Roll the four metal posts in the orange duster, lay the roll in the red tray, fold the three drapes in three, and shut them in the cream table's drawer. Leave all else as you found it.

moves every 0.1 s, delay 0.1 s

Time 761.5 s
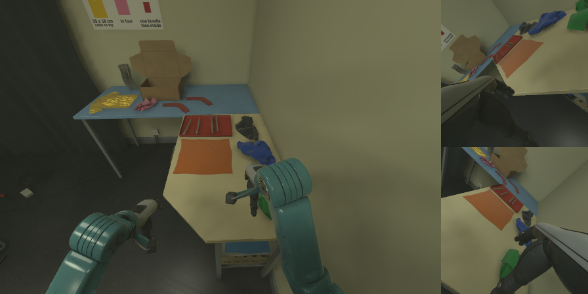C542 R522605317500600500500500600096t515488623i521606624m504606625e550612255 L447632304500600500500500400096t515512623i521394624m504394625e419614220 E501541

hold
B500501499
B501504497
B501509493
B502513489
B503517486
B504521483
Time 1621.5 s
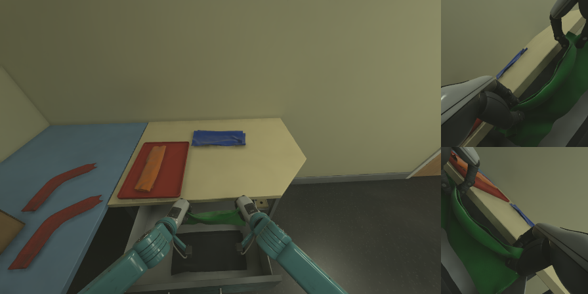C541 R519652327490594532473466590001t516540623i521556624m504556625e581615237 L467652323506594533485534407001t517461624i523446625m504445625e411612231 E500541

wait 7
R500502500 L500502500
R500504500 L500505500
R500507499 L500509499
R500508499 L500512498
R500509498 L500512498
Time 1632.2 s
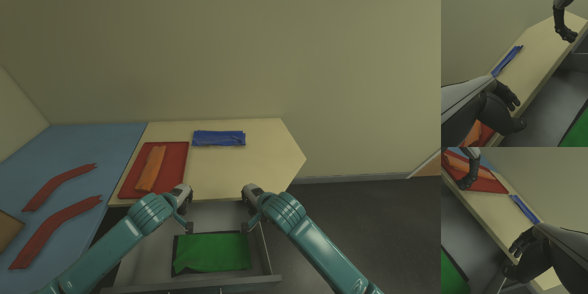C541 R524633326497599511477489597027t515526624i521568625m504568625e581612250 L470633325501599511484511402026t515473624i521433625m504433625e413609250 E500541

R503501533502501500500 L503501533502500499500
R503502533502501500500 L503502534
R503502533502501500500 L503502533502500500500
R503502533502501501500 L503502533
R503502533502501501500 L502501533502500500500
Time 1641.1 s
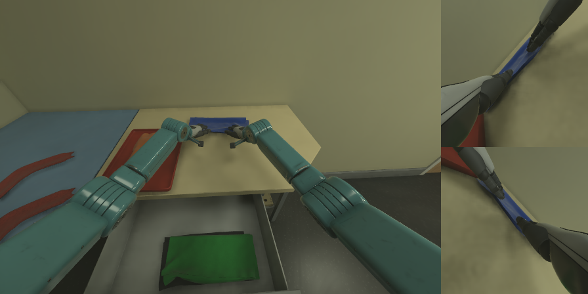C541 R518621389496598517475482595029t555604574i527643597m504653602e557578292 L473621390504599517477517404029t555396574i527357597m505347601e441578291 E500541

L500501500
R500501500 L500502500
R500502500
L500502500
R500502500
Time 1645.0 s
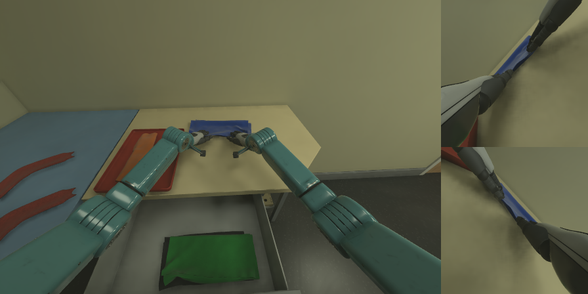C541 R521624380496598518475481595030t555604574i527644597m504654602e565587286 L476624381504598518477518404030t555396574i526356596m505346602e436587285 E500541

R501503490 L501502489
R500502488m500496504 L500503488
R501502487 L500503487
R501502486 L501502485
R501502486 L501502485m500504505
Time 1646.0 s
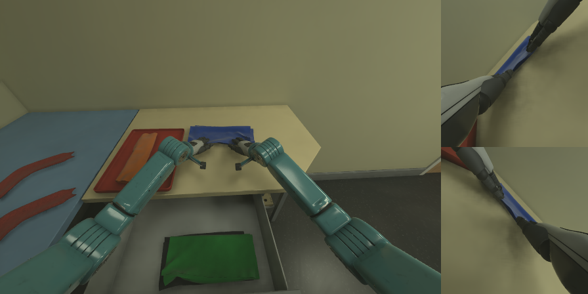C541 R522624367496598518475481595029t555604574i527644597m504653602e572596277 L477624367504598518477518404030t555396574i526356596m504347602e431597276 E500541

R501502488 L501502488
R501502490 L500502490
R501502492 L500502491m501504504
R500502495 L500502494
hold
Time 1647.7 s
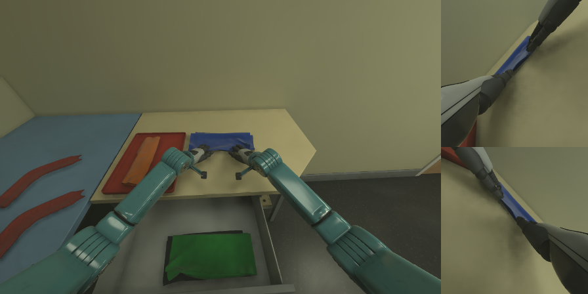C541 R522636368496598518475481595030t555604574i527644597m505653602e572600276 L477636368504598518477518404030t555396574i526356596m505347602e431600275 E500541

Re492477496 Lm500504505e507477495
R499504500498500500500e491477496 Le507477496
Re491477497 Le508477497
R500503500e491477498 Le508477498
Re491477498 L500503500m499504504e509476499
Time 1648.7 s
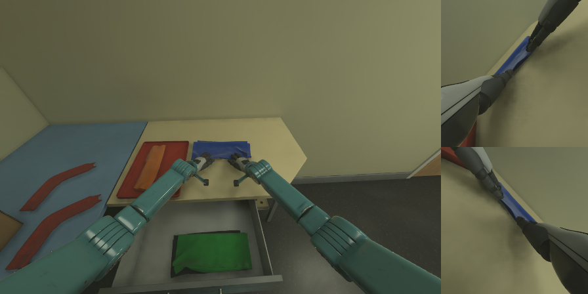C541 R522654375495598518475481595030t555604574i527644597m504654602e564597280 L477654375504598518477518404030t555396574i526356596m504347602e438597279 E500541

Rm500495504 Le502495501
hold
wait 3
Rm500495506
L500502500m501504505
R500501499 L500502499
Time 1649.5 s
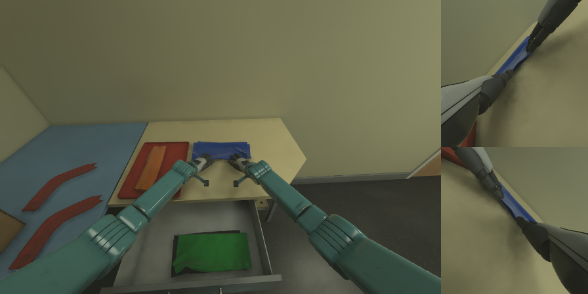C541 R522655375495598518475481595029t555604574i527644597m504653601e564597281 L477655375504598518477519404030t555396574i526356596m504347602e439597279 E500541

R500502496 L500501496
R500502492m500496505 L499502493
R501502490 L499502491
R501501489 L500501489
R500501489m501495506 L500501488
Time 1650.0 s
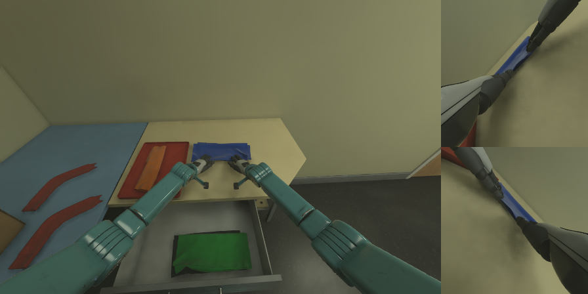C541 R522655371495598518475482595030t555604574i527644597m504654602e566600277 L477655370504598518477519404030t555396574i526356596m504347602e436600276 E500541

R500502488 L500501488
R500502487 L500502487m501504504
R500502486 L500502485
R501502485m500495505 L500501484
R501501484 L500501484m500504504
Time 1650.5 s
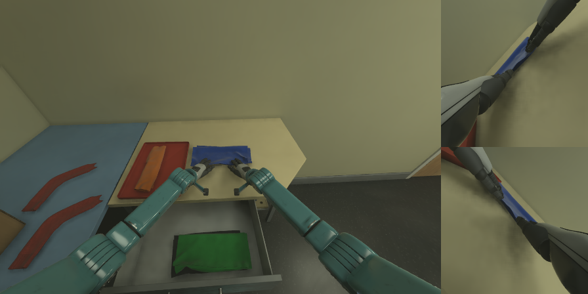C541 R522655364495598518475481595029t555604574i527644597m505653602e570604272 L478655363504598518477519404029t555396574i526356596m505347602e433604270 E500541

R500501483 L500501484
R500502483 L500502483
R501502483 L500502482
R501502482m501496504 L500501482
R500502482 L500501481
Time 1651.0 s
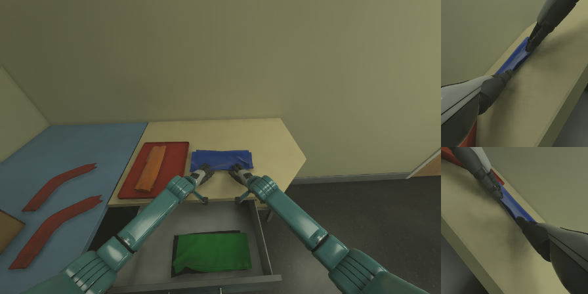C541 R523655355495598518475481595029t555604574i527644597m505653603e573608265 L478655354504598518477519404029t555396574i526356596m505347602e430608262 E500541

R500501482m500496504 L500501481
R500501481 L500501480
R500502481m500497503 L500501480m500503504
R501502481 L501501481
R501501481 L501501481
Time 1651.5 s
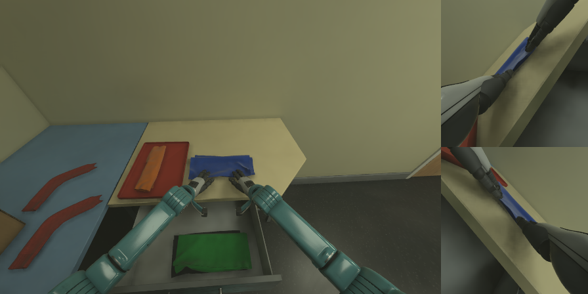C541 R523655346495598518475482595029t555604574i527644597m504653602e577611257 L478655345504598518477518404030t555396574i526356596m504347602e427612254 E500541

R501501481 L500501481m500503503
R500501481 L500501480
R500501482 L500501481
R500501482m500497503 L501501482
R500502483 L501501482
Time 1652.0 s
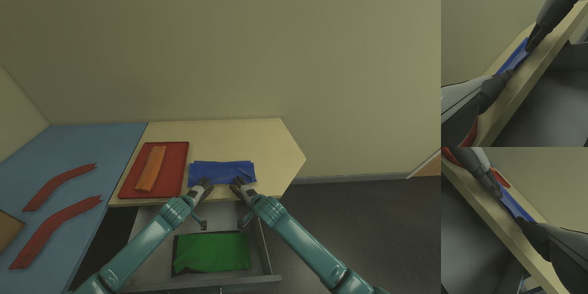C541 R523655336496598518475482595029t555604574i527644597m505653602e579613249 L478655335504598518477518404029t555396574i526356596m504347602e425614246 E500541

R500501483 L500501482
R501501484 L500501483
R501501484 L500501484
R501501485m500498503 L500501485
R500501486 L500501485
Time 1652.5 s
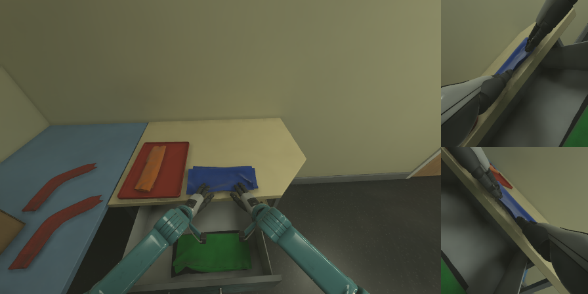C541 R524655327496598518475482595030t555604574i527644597m504654602e582614242 L478655325504598518477518404029t555396574i526356596m504347602e423615239 E500541

R500501487m500497504 L500501486
R500501488 L500501487
R500501489 L501501488
R500501489 L500501489
R500501490 L500501490
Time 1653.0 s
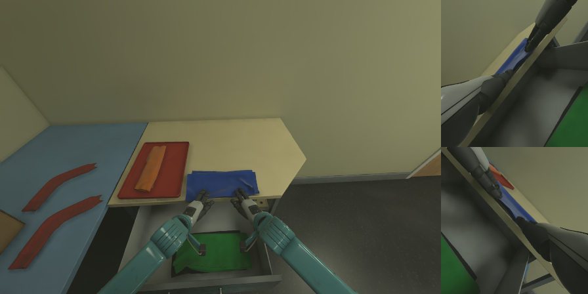C541 R524655321495598518475482595030t555604574i527644597m504654602e583614237 L479655319504598518477518404030t555396574i526356596m504347602e422615233 E500541

R500502492 L500501492
hold
R500502498 L500501499
hold
hold
Rm500496504
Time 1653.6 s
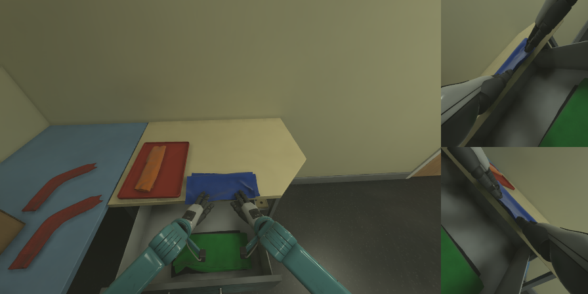C541 R524655319496598518475482595030t555604574i527644597m504654602e583614235 L479655317504598518477518404030t555396574i526356596m504347602e422615231 E500541

R501501498 L500501498
R501501496 L500501496
R501502495 L500501494
R500502494 L500501493
R500501494 L500501493
R500501494m500496505 L501501493
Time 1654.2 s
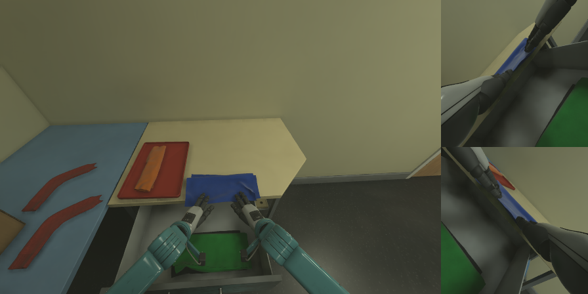C541 R524655317495598518475482595030t555604574i527644597m504654601e584614233 L479655314504598518477518404030t555396574i526356596m504347602e422615229 E500541

R501502495m500496505 L501501494
R501502496 L500501496
R500501497m500495505 L500501498
L500501499
Rm500495505
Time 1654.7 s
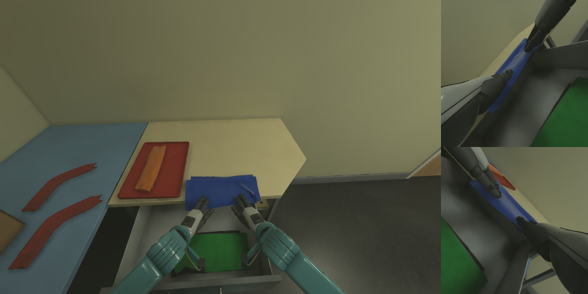C541 R524655315496598518475482595030t555604574i527644597m504654602e584614232 L479655312504598518477518404030t555396574i526356596m504347602e422615227 E500541

hold
hold
R500500500 L500499500
R500497500 L500496500
R500493501 L500493500
R500490501 L500490501m500501502
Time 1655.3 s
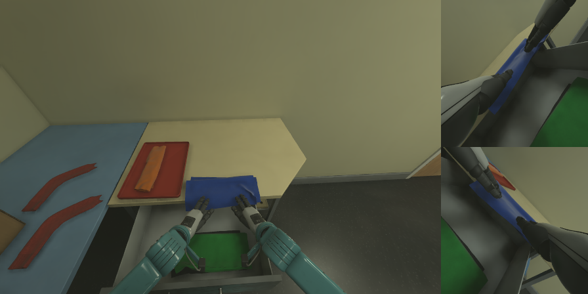C541 R524653315496598517475482595028t555604574i527644597m504650605e584614232 L479653312504598517477518404028t555396574i526356596m504349605e421615227 E500541

R501487501m500500501 L500487502m500499499
R501486502501500500500m500503497 L500486502m500498497
R504486503502499501500m500504496 L500485503502499499500
R506484504503499501500 L500484504504498499500m500498498
R508483505504499501500 L500484505505497499500
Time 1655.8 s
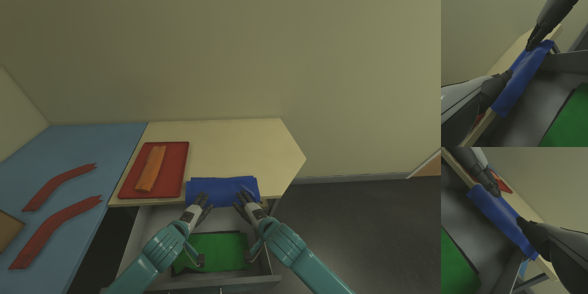C541 R526646316495598519475480595029t555604574i527644597m504653603e587613233 L479646313504598520479520404029t555396574i526356596m504347602e422616228 E500541

R508484506505498501500 L499484506505497499500
R509484506505498502500 L499484506505497499500
R509484506505499502500 L499484505505497499500
R507487505504499501500 L499487504504498499500
R504492503 L499491503
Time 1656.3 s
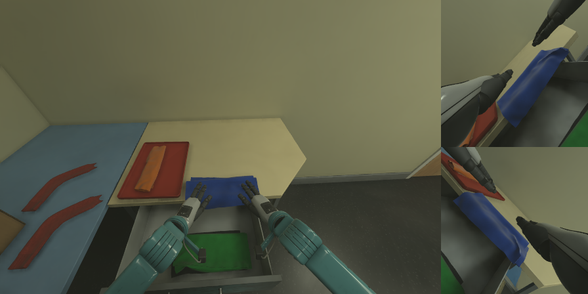C541 R530638319491596528473471592030t555604574i527644597m504654602e592611233 L478637316505596529484529406030t555396574i526356596m504346602e423616227 E500541

R502496502501500500500 L500496502
hold
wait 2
Lt503502501i500502502m500501500
Lt519519512i499510511m500506506
Lt522548530i497523521m500519515
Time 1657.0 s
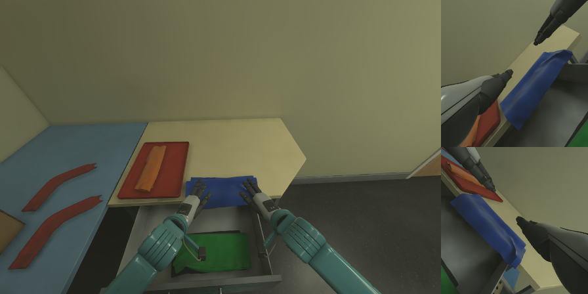C541 R530636320491595528473470591030t555604574i527644597m504654602e593611234 L478636317505596529484529406030t557397575i526357598m504347603e424616228 E500541

Lt501576544i496532523m500534520
Lt458592541i496524516m500536517
Lt445574523i498517509m500526509
Lm500515503
Lt479522497
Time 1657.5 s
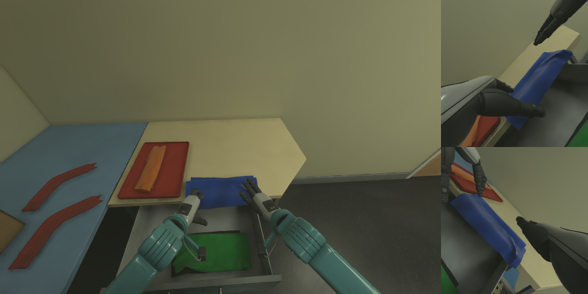C541 R530637320491595528473470592030t555604574i527644597m504654602e593611234 L478636317505596529484529406096t527503626i522393624m505390625e424616228 E500541

Lt490509498
Lt493504498
Rt503499501i500499502 Lt495501499
Rt518484510i498491509m500494505
Rt522455528i496478519m500481515
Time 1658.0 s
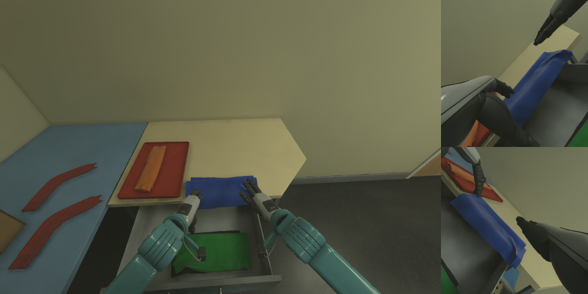C541 R530637320491595528473470592031t560601576i526642599m504652603e593611234 L478636317505596529484529406096t516512623i522394624m505393625e424616228 E500541

Rt504426544i495469523m500464521
Rt463409542i496471518m500465516
Rt441422524m500474509
Rt450452508m500485503
Rt474477497
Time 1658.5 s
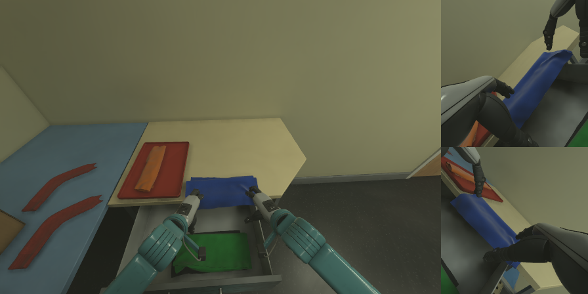C541 R530637320491595528473470591092t533502626i521607623m504612625e593611234 L478636317505596529484529406096t516512623i522394624m505393625e424616228 E500541

Rt491491497
Rt496496499
hold
hold
hold
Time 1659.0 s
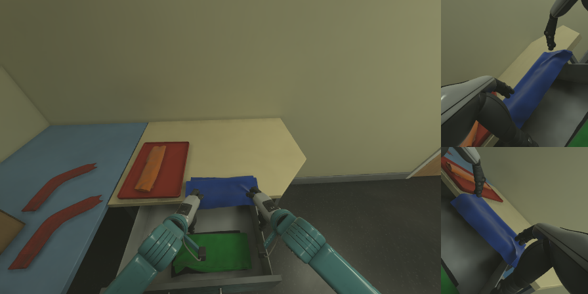C541 R530637320491595528473470592096t515488623i521606624m504607625e593611234 L478636317505596529484529406096t516512623i522394624m505393625e424616228 E500541

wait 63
R500499501t500506502i500495502m500498500 L500499502t500494502i500505502m500502500
R500499502499500500500t500512502i500488502m500493500 L499498505499499500500t500486502i500512502m500508500
R499498504497499499500t500516501i500484501m500488500 L499497510498499500500t500483501i500516501m500512500
R498497506496499499500m500488500 L499496514497499500500m499512500
R497497508496500499500t499508499i500492499m500488500 L498495516496499501500t499490500i500508499m499512500
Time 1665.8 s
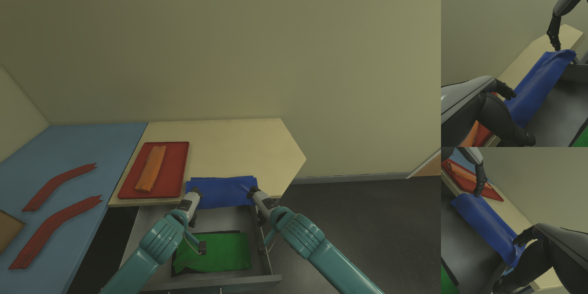C541 R530636322492597524472474592073t516504625i521590625m505594625e592610237 L478635321505596526485526405072t516495624i522410625m504406625e425616232 E500541

R497497508496500499500t499502500m500495500 L498494516495499501500t499489500i500510500m500512500
R498497508496499499500t500502500m500495500 L498494517495499501500t500492500i500512500m500512500
R498497508496499499500m500497500 L498494518496499501500t500495500i500505500m500512500e504497523
R498497508496500499500 L499494517496499500500t500497500i500505500m500505500e503496523
R497497508496500499500 L499495517496499500500t500502500i500501500m500501500e504495522
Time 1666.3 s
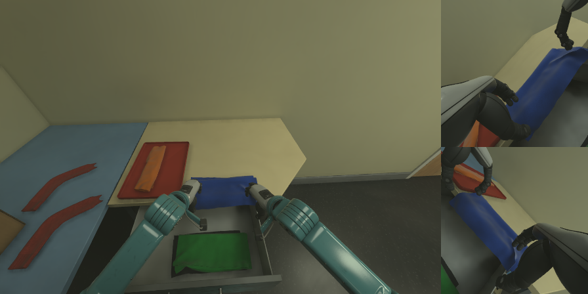C541 R529634326494598517471482594066t515506624i521587625m505588625e590610245 L477632330503598518487518402050t515486624i521421625m504421625e428615244 E500541

R498497507496499498500 L499496517496499501500t500496500i500505500m500500499e500493524
R498498506496499498500 L498498518496499501500t500499500i500501500m500502500e496491525
R498500506496500499500 L498500518496498500500t500495500i500503500m500502500e498492522
R499501505496500499500 L499501517497498500500t501488499i499507499m500505500
R500501505496499499500 L500502517497499500500t500499500i500499500m500501500
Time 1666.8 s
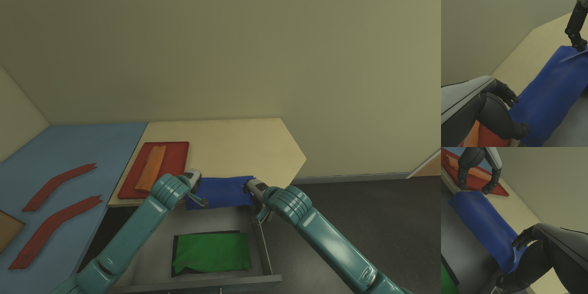C541 R528634328497599510470489595065t515507624i521587625m505587625e587609251 L476632338502599511489512401042t515481624i521425625m504422625e428611256 E500541

R499502505496499499500 L500503518497499500500t500502500e501491519
R499501505496500499500 L500504518497499501500e496489521
R499502505497500499500 L498503518497499501500e498489520
R499501505497499499500 L499503518497499500500e499489519
R499502504496499499500 L500503517497499500500e499487519
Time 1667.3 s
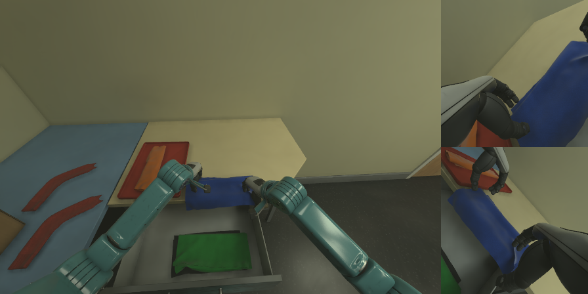C541 R527635331499600504468496595065t515507624i521587625m505587625e585608256 L476633348501600505491505401045t515483624i521423625m504423625e428606267 E500541

R499502504497500499500 L499503517497499500500e501489517
R499503504497500499500 L499503516497499500500e505491514
R500504503 L500505512498499500500e503493510
R500504503498500499500 L500506507499499500500e499494507
R500506501 L500508503e497497504
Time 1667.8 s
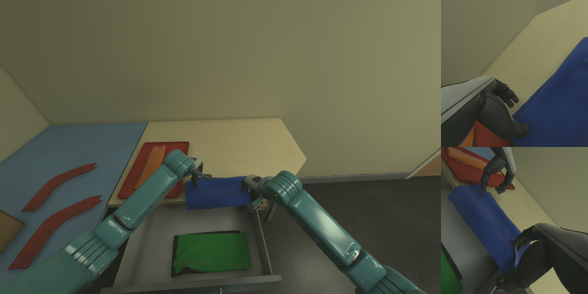C541 R527637332500600498468502595065t515507624i521587625m505587625e583607259 L475636355500600501493501400045t515483624i521423625m504423625e429601273 E500541

R500507500500500500500 L500509501e496498502
R500508500 L500508500
R500507500 L500508500
R500507500 L500509500
R500506500 L500508500
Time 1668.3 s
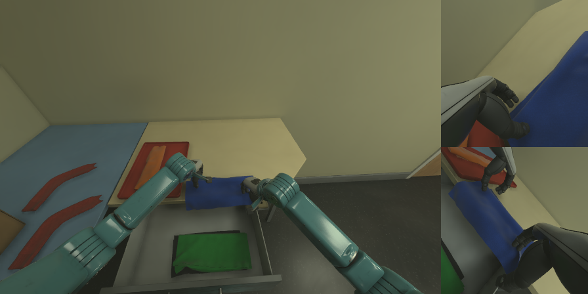C541 R527640332500600498468502595065t515507624i521587625m505587625e583608258 L475640355500600501493501400045t515483624i521423625m504423625e428601273 E500541

R500505500 L500505500
R500503500 L500504500
hold
hold
hold
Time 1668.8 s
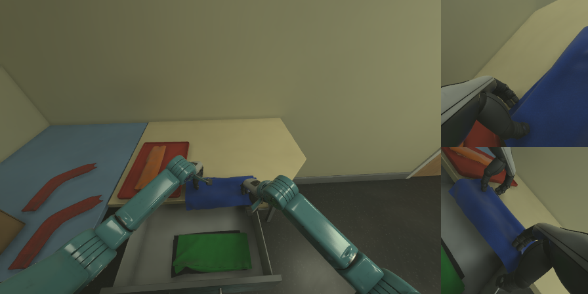C541 R527642332500600499468502595065t515507624i521587625m505587625e583608258 L475642355500600501493501400045t515483624i521423625m504423625e428601273 E500541

R500501500 L500500499
L500501498
R500502500 L500502498
L500502498
R500502500 L500502497
hold
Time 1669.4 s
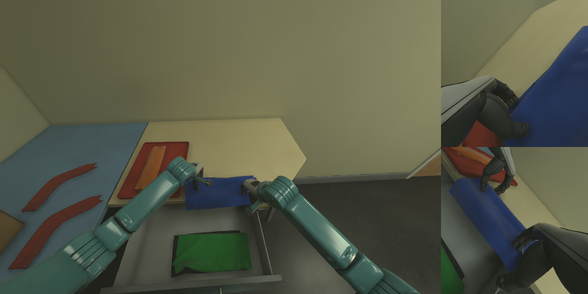C541 R527643333500600498468502595065t515507624i521587625m505587625e583608257 L476643354501600501493501400045t515483624i521423625m504423625e428602272 E500541

L500501499
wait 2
R500501500
R500502500 L500501500
R500502499
R500502499 L500502500
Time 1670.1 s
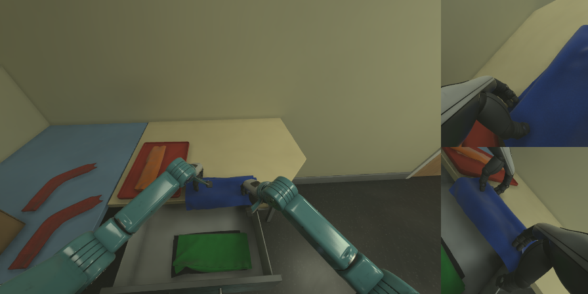C541 R527643332500600499468501595065t515507624i521587625m505587625e583609257 L475643353501600501493501400045t515483624i521423625m504423625e428602272 E500541

R500502500 L500502500
R500503500m499499500 L500502500
R500503500 L500502500
Lt500501500
hold
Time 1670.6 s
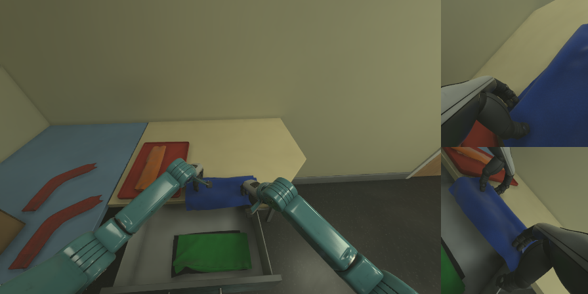C541 R527644333500600499468501595065t516507624i521587625m504587625e583609257 L476644354501600501493501400045t515483624i521423625m504423625e428602272 E500541

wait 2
L500502501t500495500i500506500m500505500
L500502502t500489500i500511500m500511500
L500502503t500495500i500503500m500501500
Ri500501501 L500502504t501487498i499507499m500503499
L500502505t502480495i499511497m500505498
Rm500500501 L500501504t502480495i499513497m500508498
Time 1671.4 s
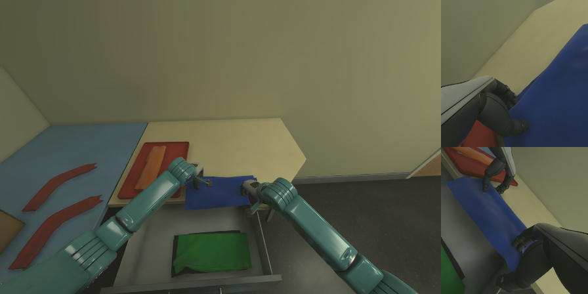C541 R527644333500600499468501595065t516507624i521587626m504587625e583609257 L476644355500600501493501400024t515471623i521434625m504430624e429601273 E500541

Ri501500500 L500501504
Lt501492498i500506498m500505499
Rm501500500 L500501502t500496499i500504499m500504500
Lt500498500i500502500
R501502500 L500501501t499501501i500501501m500501501
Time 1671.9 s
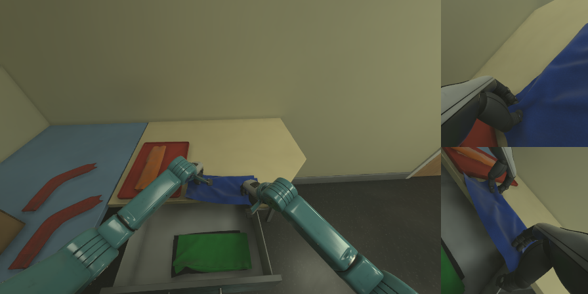C541 R527644333500600499468501595065t516507624i522587626m505587625e583609257 L476644356501600501493501400004t516459621i520442623m504438624e429601274 E500541

Ri500500499 Lt499503502i500499501
Lt499504502m500500501
Rm499501500 L500502500t499504502i501498501
Lt499505502
Li500498501
Lt499505502i500498501
Rm500500501
hold
L500500500t500511502i500495501m500496501
Lt500513502
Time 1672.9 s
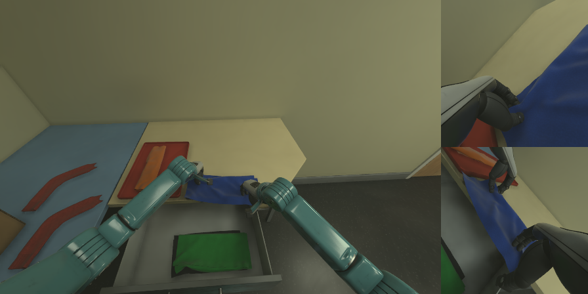C541 R527644333500600499468501595065t516507624i521587625m504587625e583609257 L476644357501600501493501400009t515463623i521439625m504438625e429601274 E500541

L500500500t500514501
Lt500510501i500498500
R500500500500500500500 L500500500
hold
Lt499502500
